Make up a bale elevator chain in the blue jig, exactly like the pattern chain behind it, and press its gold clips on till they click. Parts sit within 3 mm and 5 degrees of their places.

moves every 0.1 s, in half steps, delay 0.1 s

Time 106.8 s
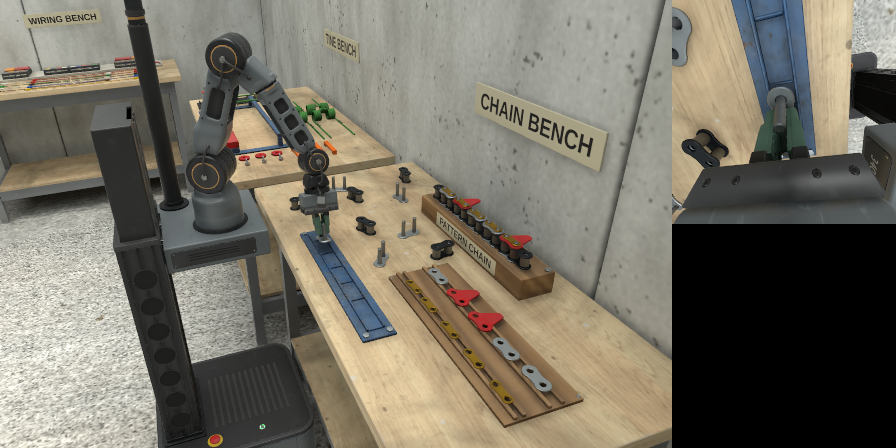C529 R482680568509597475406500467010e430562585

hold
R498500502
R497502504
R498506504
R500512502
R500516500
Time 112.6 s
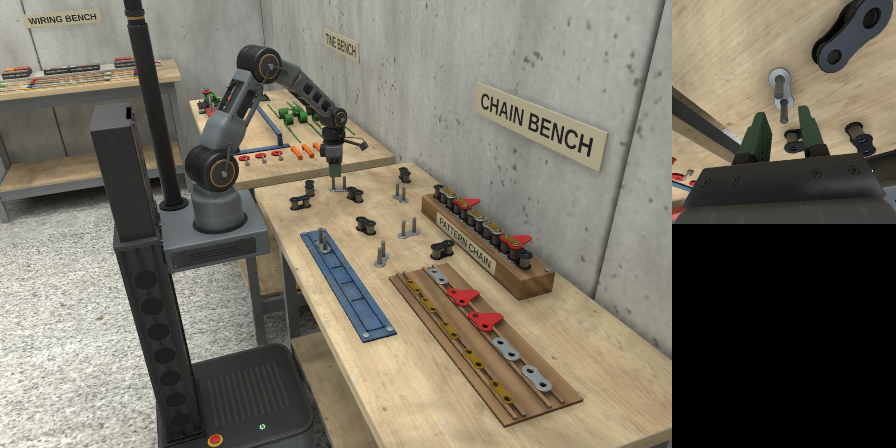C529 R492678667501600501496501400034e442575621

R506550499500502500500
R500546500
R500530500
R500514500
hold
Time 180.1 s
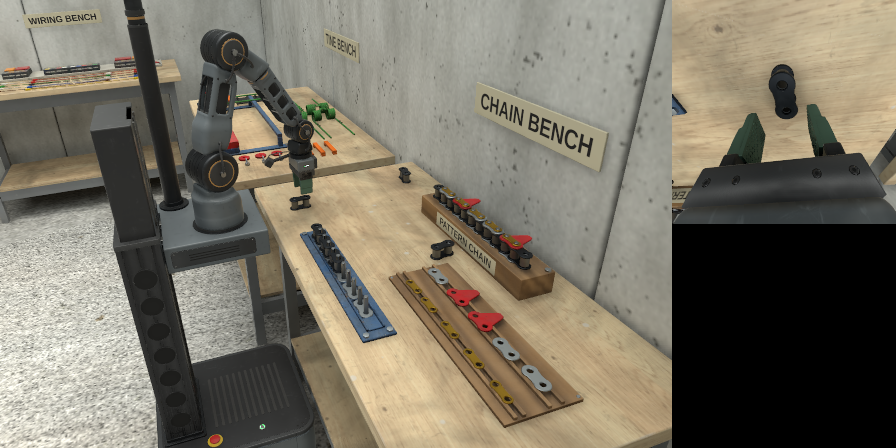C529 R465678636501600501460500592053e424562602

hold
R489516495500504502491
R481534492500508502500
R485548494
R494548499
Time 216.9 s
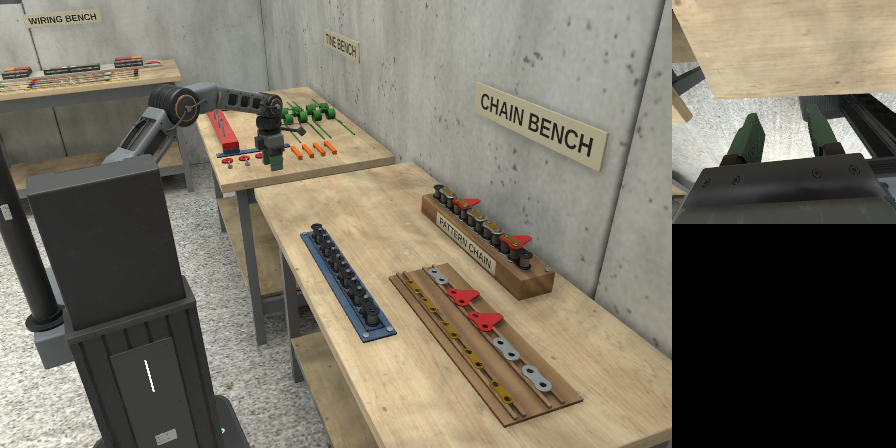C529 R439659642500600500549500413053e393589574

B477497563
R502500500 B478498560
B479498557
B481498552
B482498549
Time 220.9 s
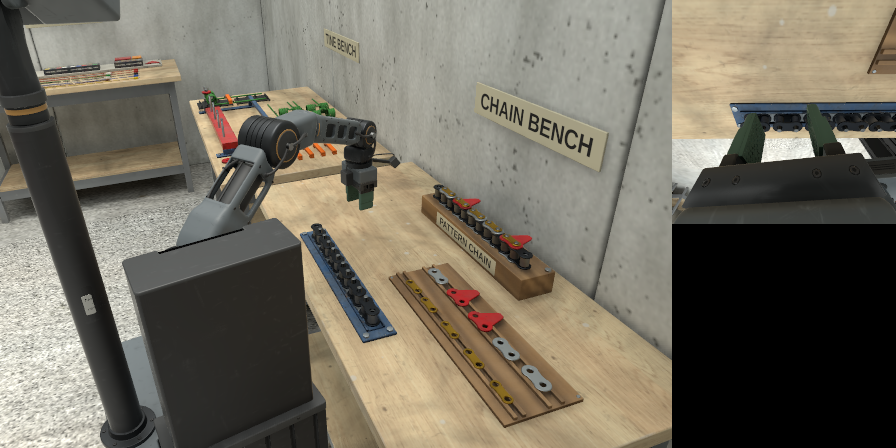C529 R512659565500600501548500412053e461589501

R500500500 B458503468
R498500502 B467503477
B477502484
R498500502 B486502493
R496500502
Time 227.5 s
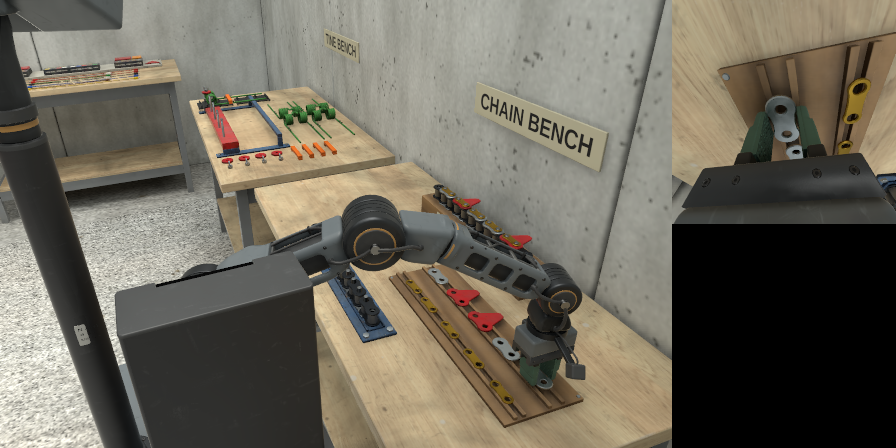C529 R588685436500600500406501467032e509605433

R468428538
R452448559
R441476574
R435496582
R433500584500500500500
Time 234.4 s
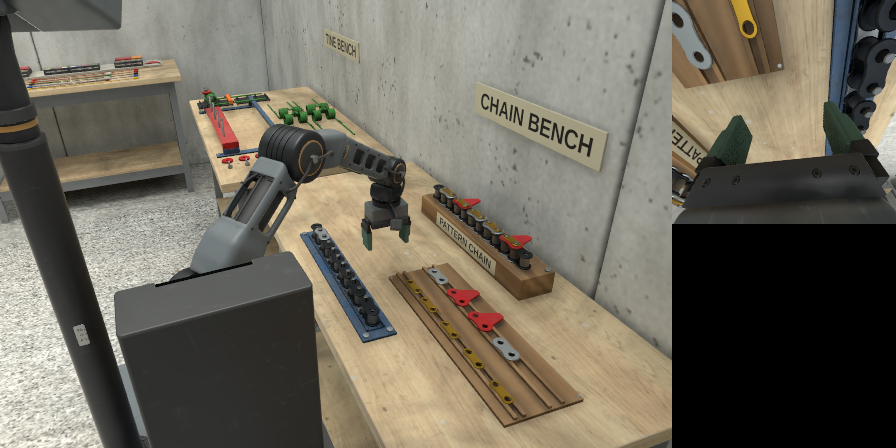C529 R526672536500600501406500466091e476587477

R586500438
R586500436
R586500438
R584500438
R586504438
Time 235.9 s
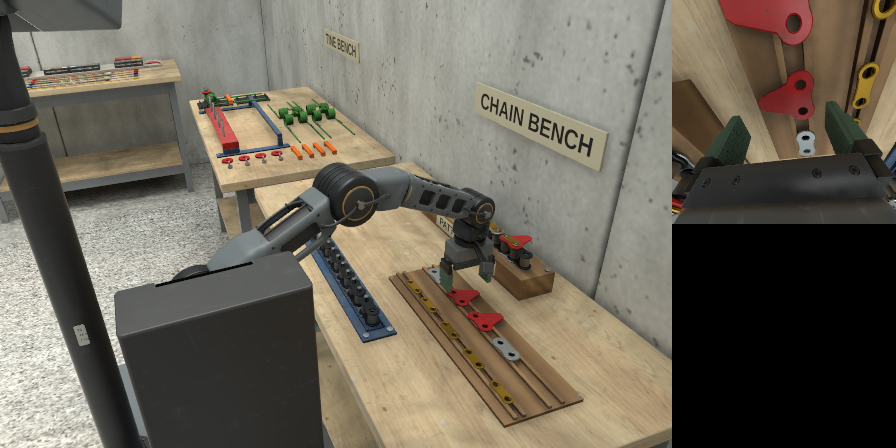C529 R568681506500600501406501466092e499603466

R497532480
R497532482
R500520494
R500512500
R500508500
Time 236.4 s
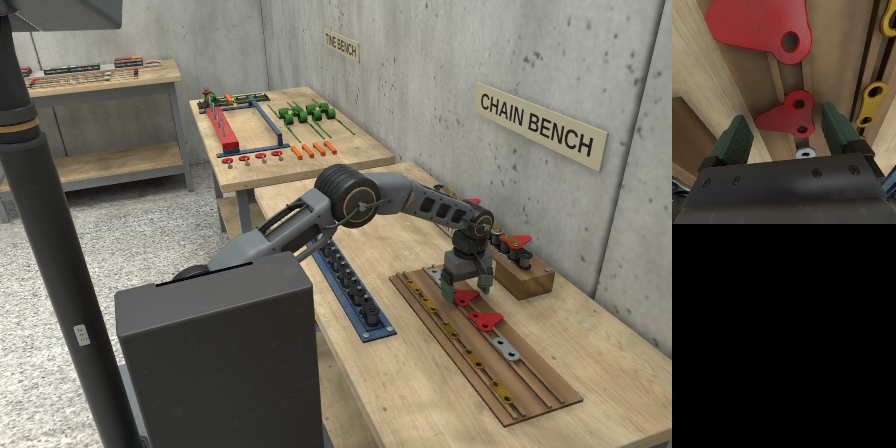C529 R568688503501600501406501467084e500603465

hold
hold
R500500502500500500477
hold
hold
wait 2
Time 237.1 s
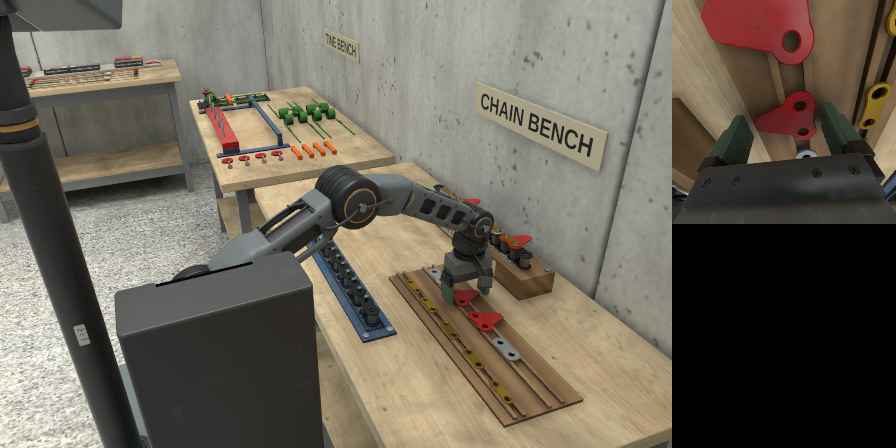C529 R568688503501600501406501467084e500604465

hold
hold
hold
R500496498
R500476498
R496452502
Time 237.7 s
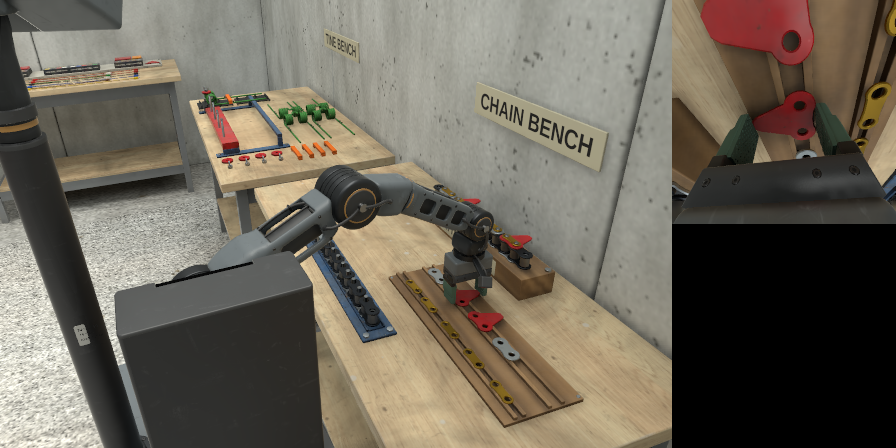C529 R568688503501600501406501467071e500604465

R481432513
R460428527
R435448542
R417476553
R410494558
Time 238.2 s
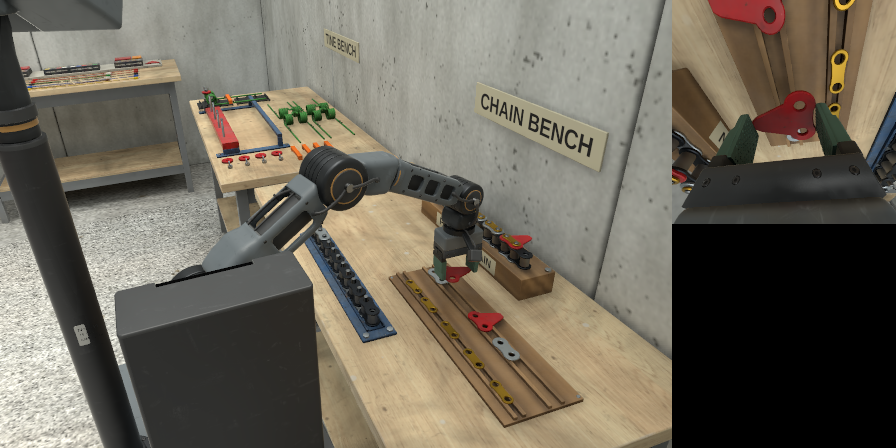C529 R560673508502600501406502467071e493593465

R410498560
R410500560
R410500558
R410500558
R410498558
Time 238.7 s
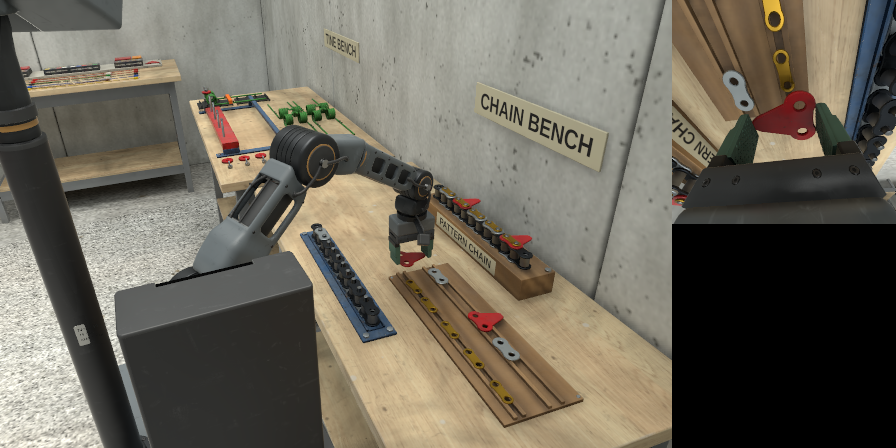C529 R536673524501600501405502467071e480585471

R412498560
R412500558
R410500558
R412500558
R417500555500498502500
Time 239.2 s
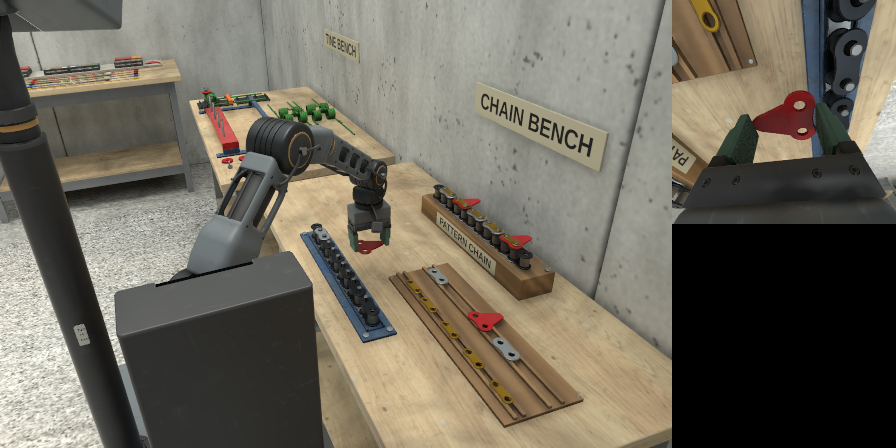C529 R511673540501600501405501467071e469583478

R427504549
R444510536
R463514522
R483510511
hold
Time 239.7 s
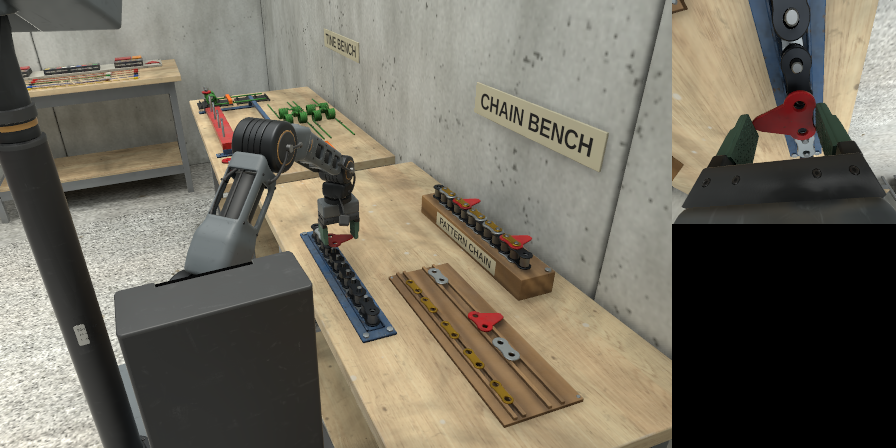C529 R494675551500600501406501467071e462585483

hold
hold
R500504500
R500510500
R500514500
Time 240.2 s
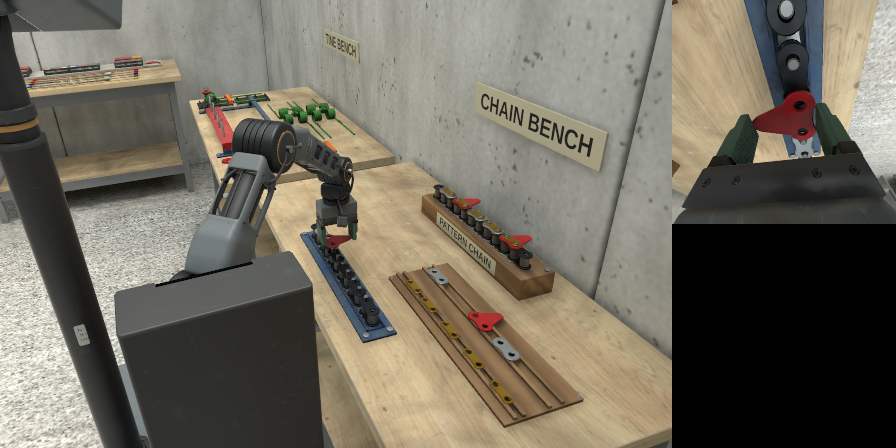C529 R493676552500600501406501467071e462585484

R500516500
R500516500
R500516500
R500510500
hold
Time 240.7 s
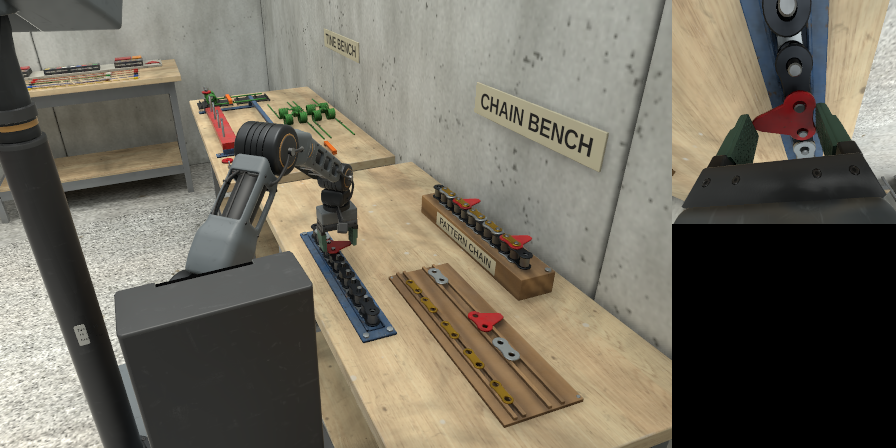C529 R493680552500600501406500467071e463587485

hold
R500502500500500500510
R500502500500500500508
hold
hold
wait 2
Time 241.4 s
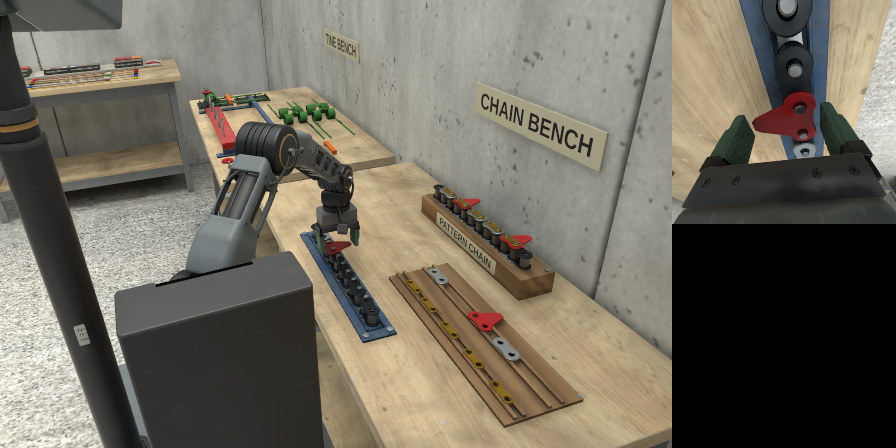C529 R493681552500600501406501467081e463587486

R500490500500500500514
R500472500
R512460495
R535458486
R561470476500500500509
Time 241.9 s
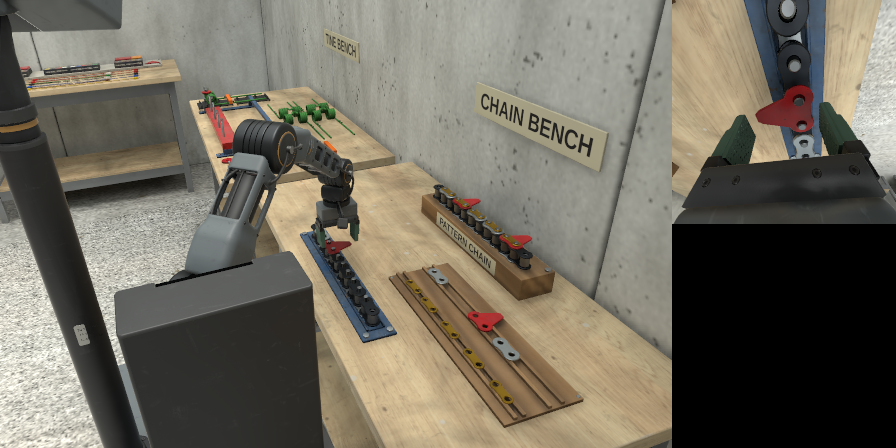C529 R494676551500600501406501467083e463585484

R580484469
R592494464500500500481
R594498460
R594500462500500500472
R592502462
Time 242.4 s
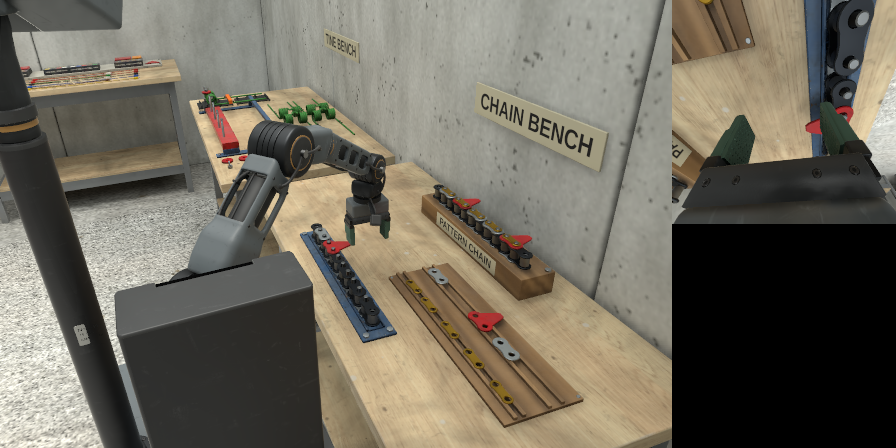C529 R515671543500600501406500467077e471586479

R594500462500500500484
R594500462
R594502462
R592508464
R580520469
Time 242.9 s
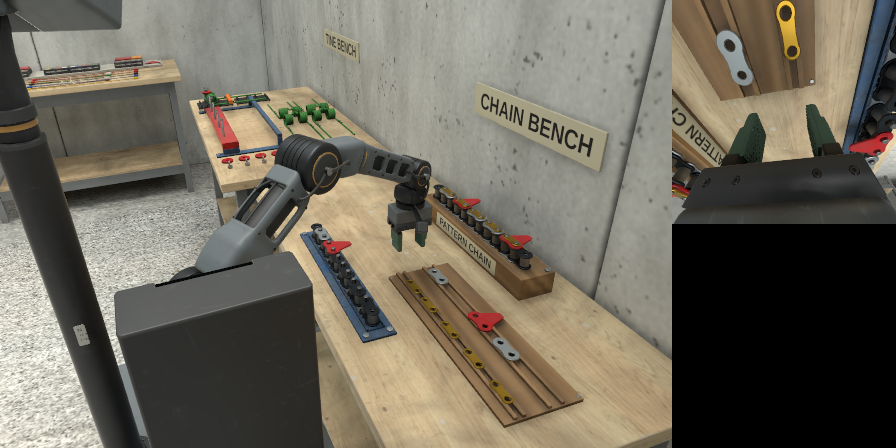C529 R540672533500600501406500466052e484593476

R562534474
R539542483
R518538493
R504526500
hold
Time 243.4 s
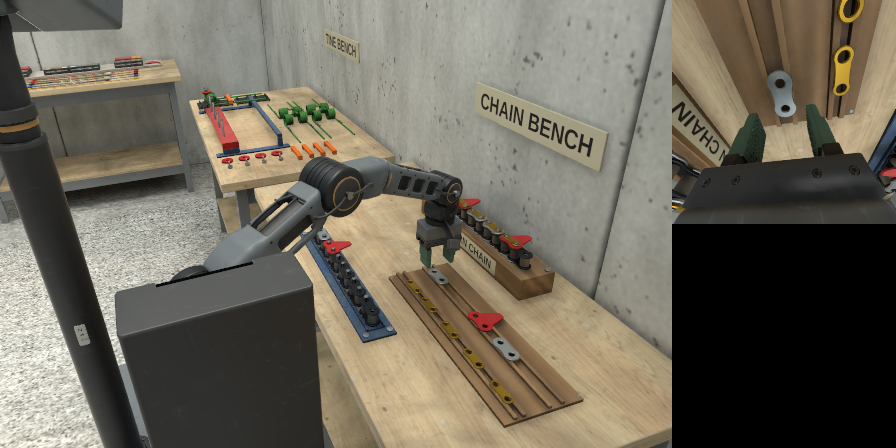C529 R555680527500600501406500466052e493604476

hold
hold
hold
hold
R501518488500502498493
R505532478
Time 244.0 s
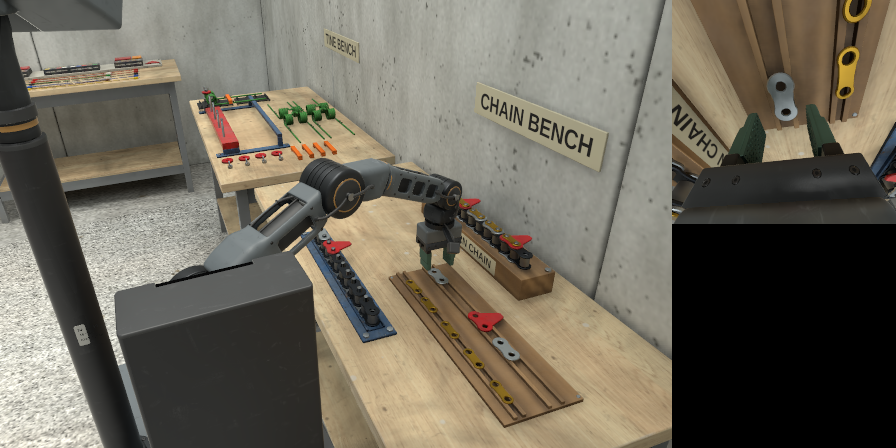C529 R555681527500600501406501466052e493604476

R503530482
R502520494
R500514500
R500508500
hold
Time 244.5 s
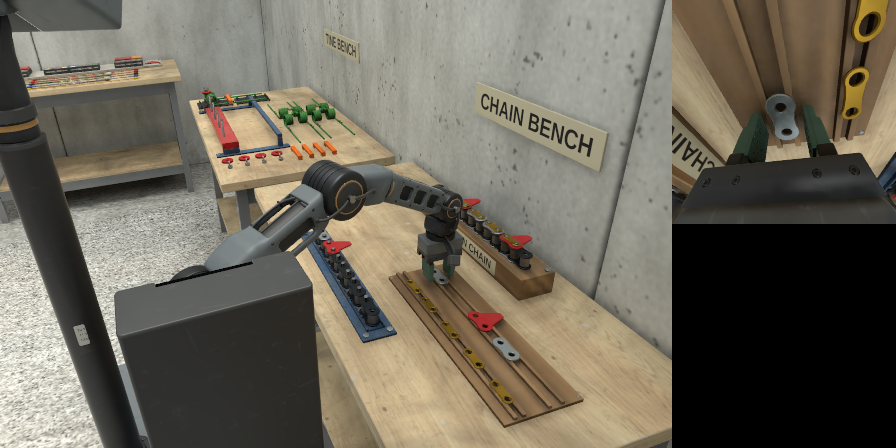C529 R556688524501600501406501467045e494605475

hold
R500500500500500500477
hold
hold
hold
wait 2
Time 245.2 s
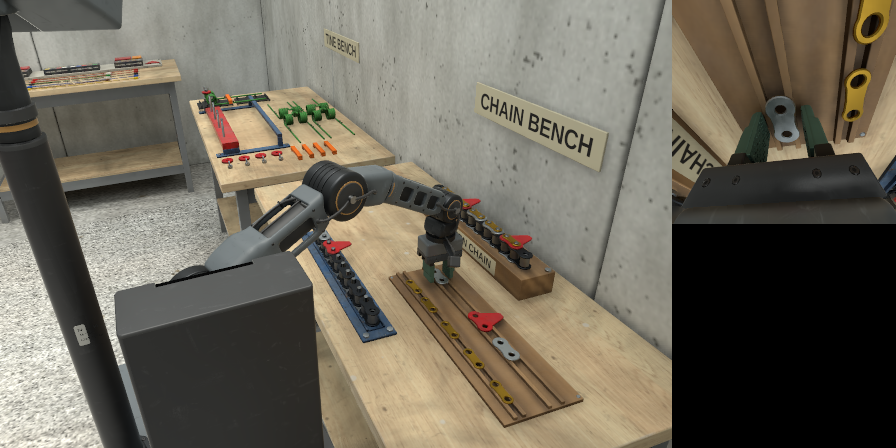C529 R556688524501600501405501467037e494605475

hold
hold
R500496500
R500478500
R496456500
R480436503
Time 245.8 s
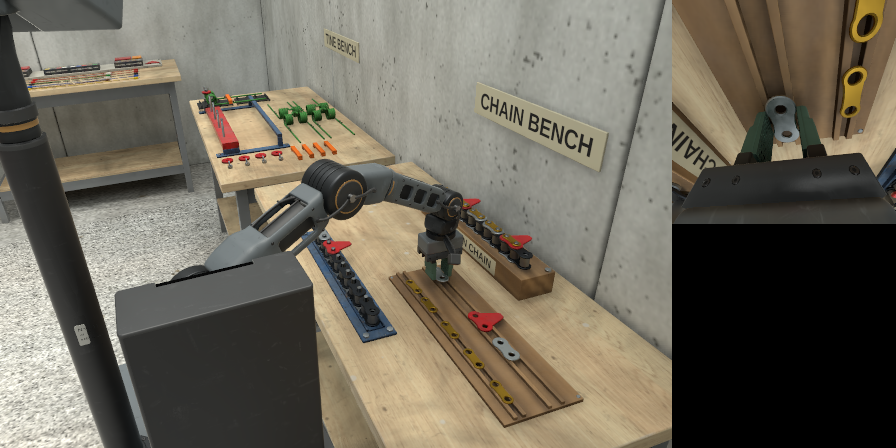C529 R556685524501600501405501467032e494605475

R460430507
R432448508
R411474512
R399492515
R399498515
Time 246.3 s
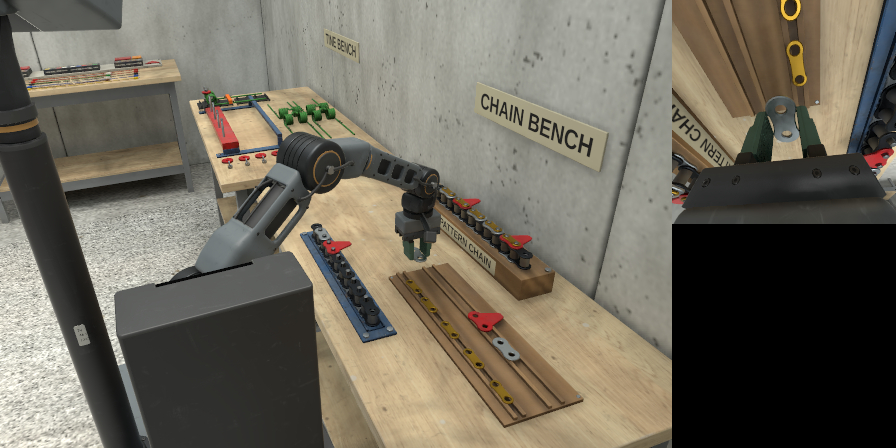C529 R539673526501600501406502467032e484590473

R399500513
R399498513
R399498515
R399500515
R409502512
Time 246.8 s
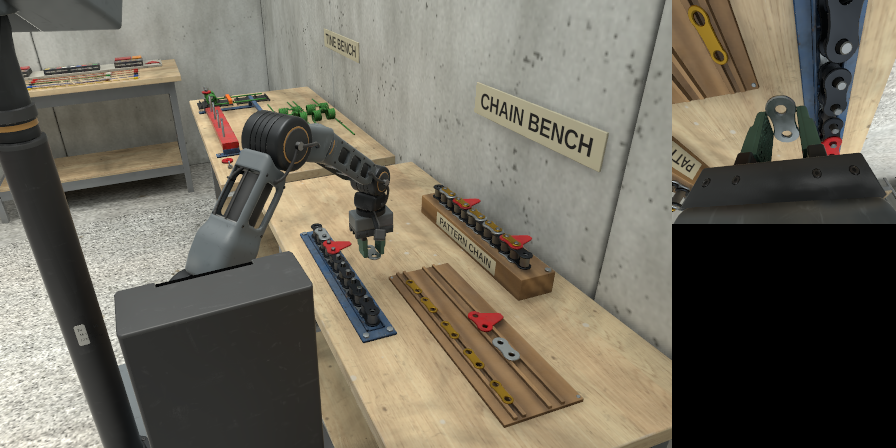C529 R512673530501600501405502467032e470579472

R420504509500498502500
R442510508
R462514506
R482510503
R494504500
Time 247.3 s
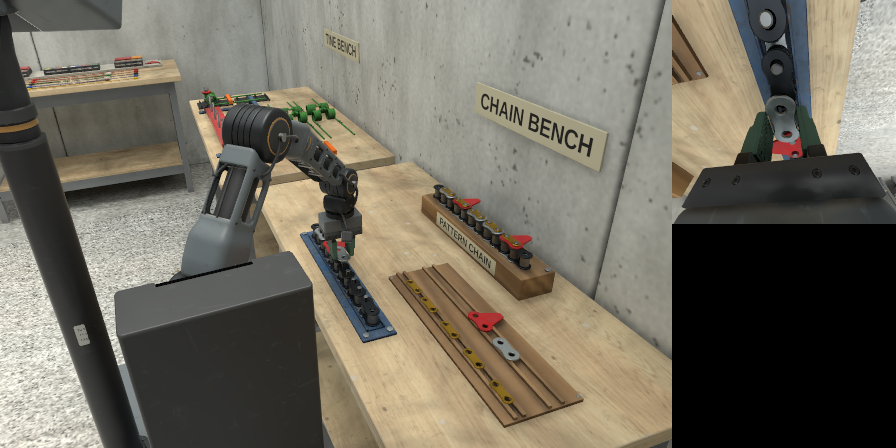C529 R495675532500600501406501467032e462575472

hold
hold
R500506500
R500512500
R500516500
R500514500
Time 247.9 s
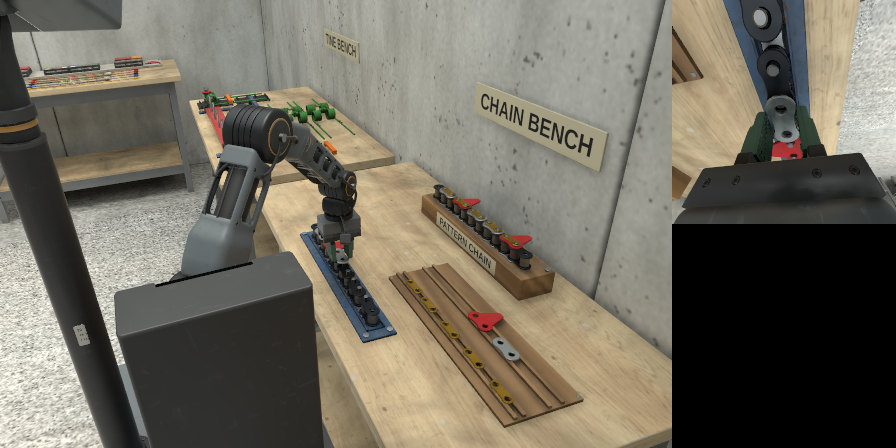C529 R495677532500600501406501467032e462576473

R500516500
R500518500
R500512500
hold
hold
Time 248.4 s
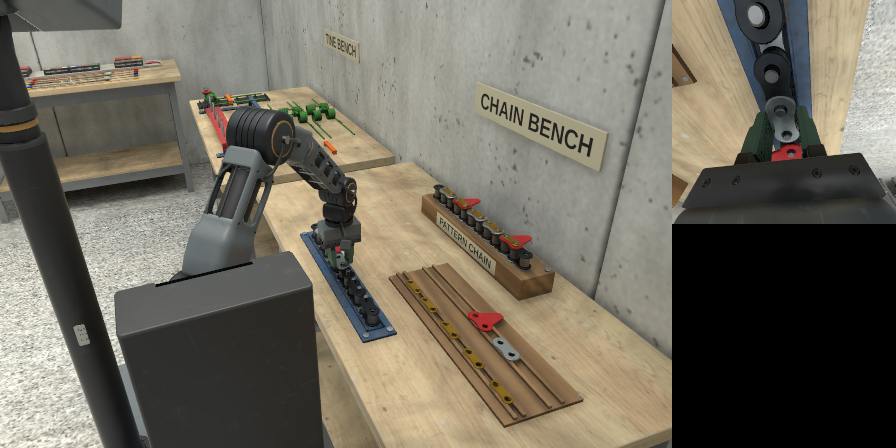C529 R495681532500600501406501467032e463577474

R500500500
hold
hold
hold
R500500500500500500510
R500500500500500500507
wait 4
R500494500500500500514
R500478500
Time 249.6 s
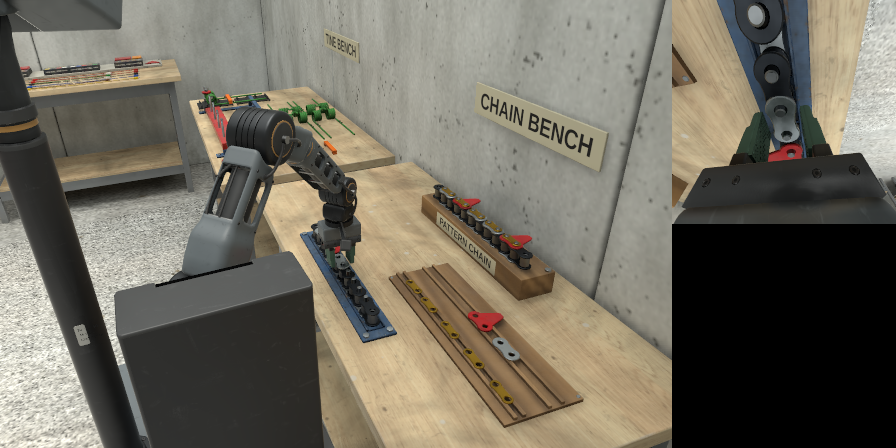C529 R495681532500600501406501467039e463577474

R508464493
R528460474
R551466455
R570480439
R578494431
